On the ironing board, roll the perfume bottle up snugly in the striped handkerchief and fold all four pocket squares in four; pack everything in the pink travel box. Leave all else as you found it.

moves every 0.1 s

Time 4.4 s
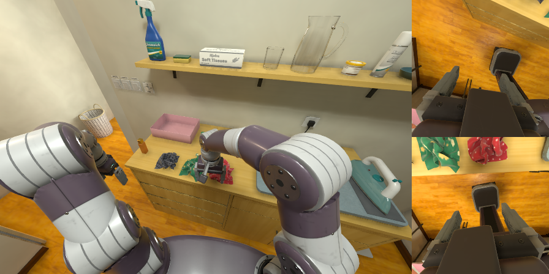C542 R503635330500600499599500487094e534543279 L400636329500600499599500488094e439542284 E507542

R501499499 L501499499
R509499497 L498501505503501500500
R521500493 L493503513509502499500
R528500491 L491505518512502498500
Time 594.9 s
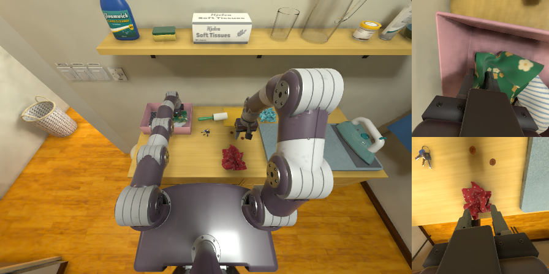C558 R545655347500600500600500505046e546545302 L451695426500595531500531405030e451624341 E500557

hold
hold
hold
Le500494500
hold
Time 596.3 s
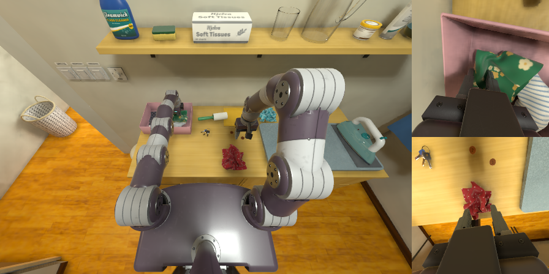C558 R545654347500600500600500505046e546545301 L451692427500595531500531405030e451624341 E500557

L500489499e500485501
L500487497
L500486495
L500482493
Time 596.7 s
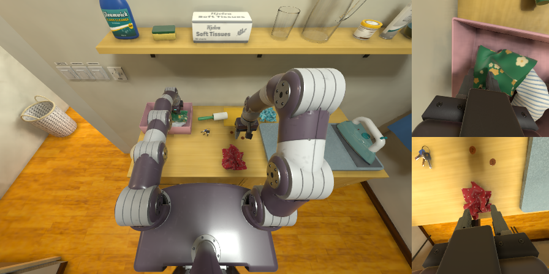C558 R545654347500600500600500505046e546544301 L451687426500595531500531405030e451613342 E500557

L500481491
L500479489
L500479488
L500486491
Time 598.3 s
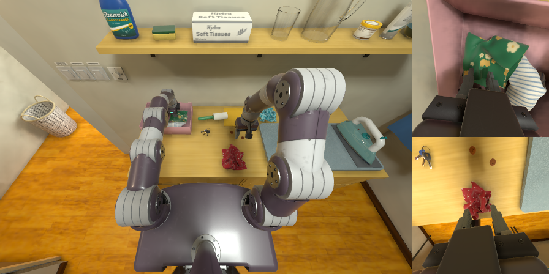C558 R545654347500600500600500505046e546544301 L445691420500597524500524403030e448609341 E500557

L500514499
L500509499
hold
hold
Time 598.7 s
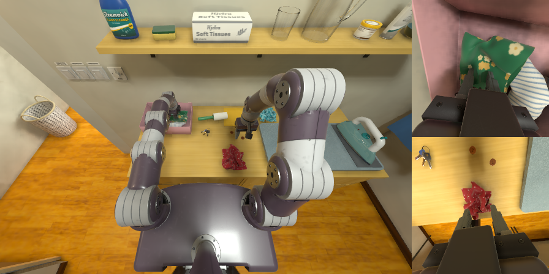C558 R545654347500600500600500505046e546545301 L445695420500597525500525403030e448614341 E500557

hold
hold
L500499498
L500500498
hold
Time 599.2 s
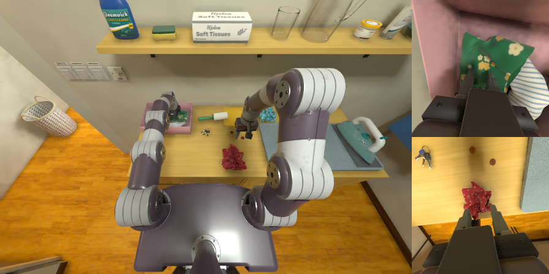C558 R545654347500600500600500505046e546545301 L445695420500597525500525403030e448614341 E500557

hold
L500499498
hold
L500500498
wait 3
L500499498
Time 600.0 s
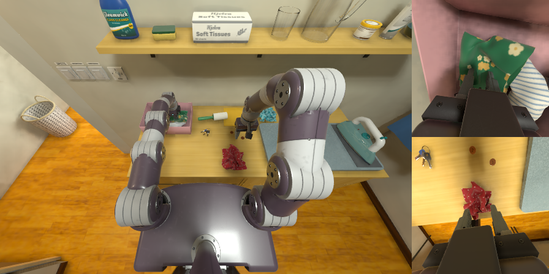C558 R545654347500600500600500505046e546545301 L445695420500597525500525403030e448614341 E500557

L500500498
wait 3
L500500498
hold
hold
L500499498
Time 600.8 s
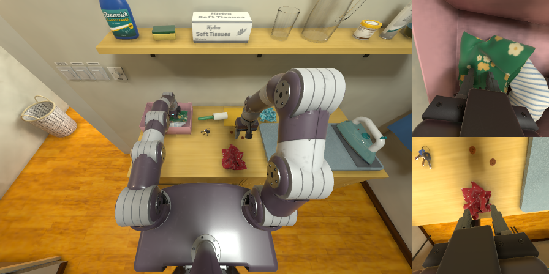C558 R545654348500600500600500505046e546545301 L445696420500597525500525403030e448615342 E500557

hold
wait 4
L500498499
hold
L498498498
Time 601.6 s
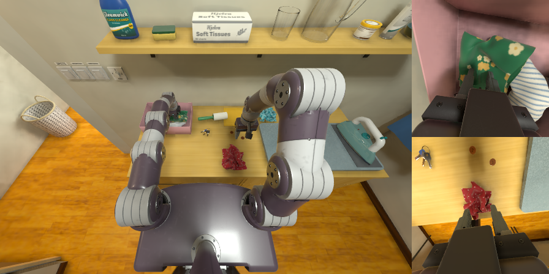C558 R545654348500600500600500505046e546545301 L445696420500597525500525403030e448615341 E500557

L496498498
L495498498
L495499497
L495499497
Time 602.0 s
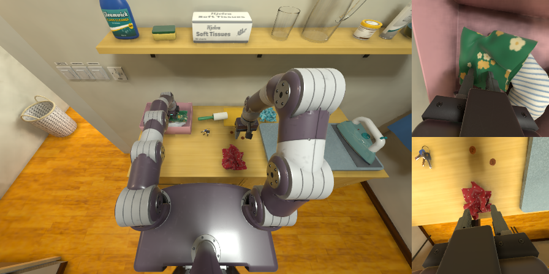C558 R545654347500600500600500505046e546545301 L443696420500597525500525403030e447614341 E500557

L495499497
L495498498
L495498498
L495499498
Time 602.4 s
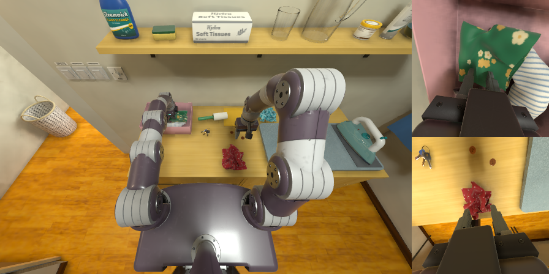C558 R545654347500600500600500505046e546545301 L441695420500597525500525403030e445613341 E500557

L496499497
hold
L499498498
hold
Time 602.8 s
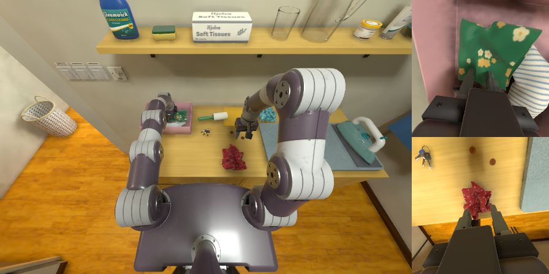C558 R545654348500600500600500505046e546545301 L440695420500597525500525403030e445613341 E500557

hold
L499499498
L497499498
L496499497
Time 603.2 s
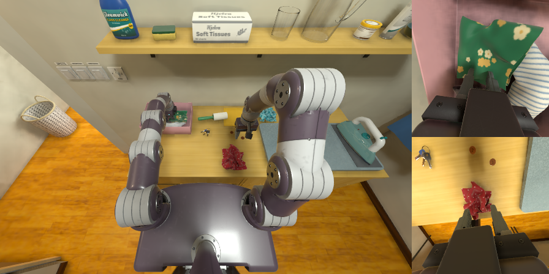C558 R545654347500600500600500505046e546545301 L439696419500597525500525403030e444613341 E500557

L496499497
L496499497
L496499497
L496499497
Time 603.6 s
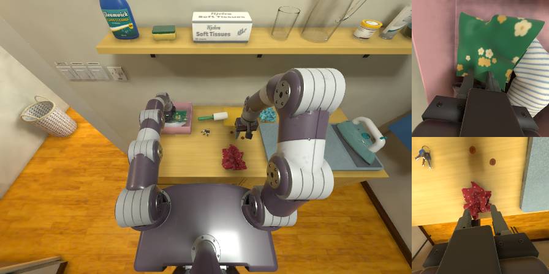C558 R545654348500600500600500505046e546545301 L437695419500597525500525403030e443612341 E500557

L497499497
L498499497
hold
hold
hold
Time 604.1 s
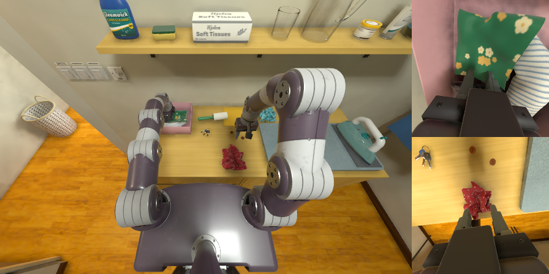C558 R545654348500600500600500505046e546545301 L436696418500597525500525403030e443611341 E500557

L500494498
L500488498
L500484497
L501482496
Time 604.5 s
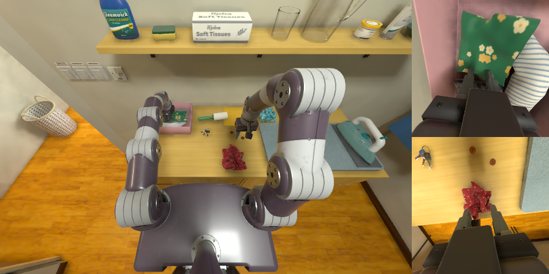C558 R545654347500600500600500505046e546545301 L436692418500597525500525403030e443607341 E500557

L502480494
L502477493
L503473491
L504470488
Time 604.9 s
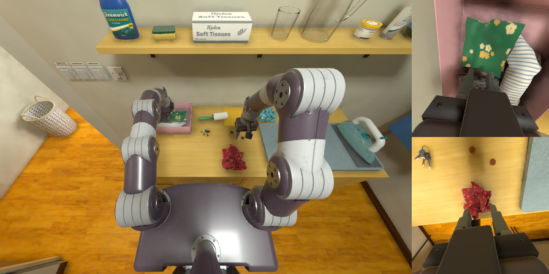C558 R545654347500600500600500505046e546545301 L437682416500597525500525403030e443595339 E500557

L506467486
L506468485
L504479490
L502492496
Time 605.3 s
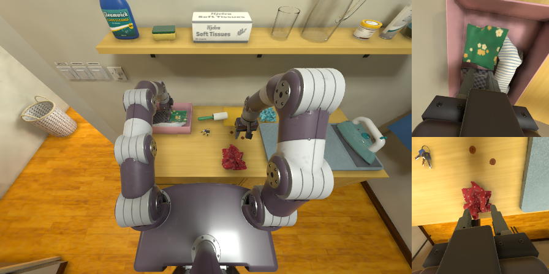C558 R545654348500600500600500505046e546545301 L439671411500597525500525403030e444582336 E500557

hold
hold
hold
hold
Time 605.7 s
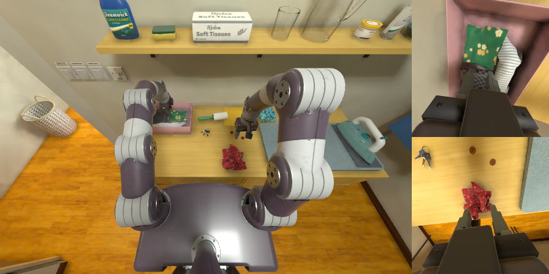C558 R545654348500600500600500505046e546545301 L439671411500597525500525403030e444582335 E500557

R497500502500492500500 L507494492499500501510
R494502506500485500500 L513490486498500501500
R493502508500482500500 L516489484497500500500
R492502508500482500500 L517491484496500500500
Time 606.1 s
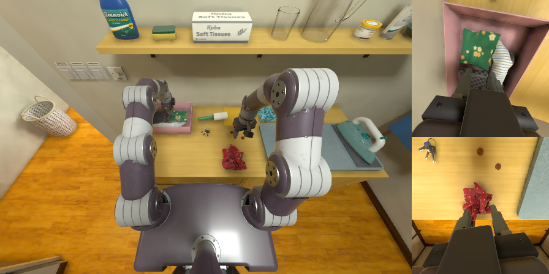C558 R543655350500600500598500522046e545546303 L443668407500597522500522403040e447577333 E500557

R492502508500481500500 L517492484496500500500
R492503508500481500500 L517492483497500500500
R492503508501482500500 L518493483497500500500
R492503508501482500500 L518495483497500500500
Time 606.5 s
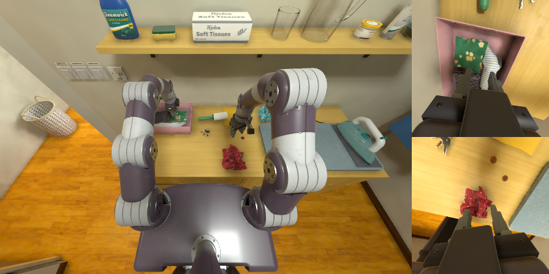C558 R539657354500600500588500548046e543548306 L451665400499598518500518402040e451571330 E500557

R492503508500481500500 L519497484496500500500
R492503508500482500500 L519498484496500500506
R492503508500483500500 L519500484497500499500
R492503507501483500500 L519500483497500499500
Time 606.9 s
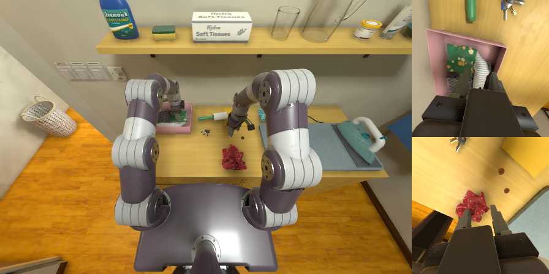C558 R536658358500600500572500570046e541551310 L459664394499599514500514401046e455568328 E500557

R491503507501483500500 L520501482496500500500
R491503507500484500500 L521502483497500500500
R492504508500484500500 L521504484497500500500
R492504508501483500500 L521504484497500500500
